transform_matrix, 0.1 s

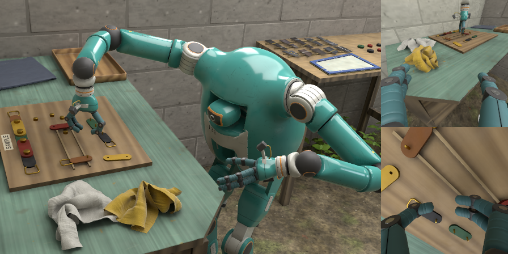R 518 -307 58, -1 1 -100, 40 -92 -1, 36, tips 0 -27 130, 12 26 131, -12 26 130. L 400 204 104, 47 -82 -33, -88 -47 -8, 126, tips 0 75 145, 12 -74 147, -12 -74 147. Base. Camera 1355 812 850, -69 -55 -48, -66 75 9
right matrix: 0.916 0.400 -0.006 0.518 0.400 -0.916 0.010 -0.307 -0.002 -0.012 -1.000 0.058; gripper: 0.036; thumb: 0.000 -0.027 0.130; index: 0.012 0.026 0.131; middle: -0.012 0.026 0.130
left matrix: 0.088 -0.880 0.466 0.400 -0.329 -0.467 -0.820 0.204 0.940 -0.081 -0.331 0.104; gripper: 0.126; thumb: 0.000 0.075 0.145; index: 0.012 -0.074 0.147; middle: -0.012 -0.074 0.147
base: 0.000 0.000 0.000

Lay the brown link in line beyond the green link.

right matrix: 0.996 0.089 -0.003 0.553 0.089 -0.996 0.012 -0.274 -0.002 -0.012 -1.000 0.058; index: 0.012 0.026 0.130
left matrix: 0.088 -0.880 0.466 0.400 -0.328 -0.467 -0.821 0.204 0.940 -0.081 -0.330 0.104
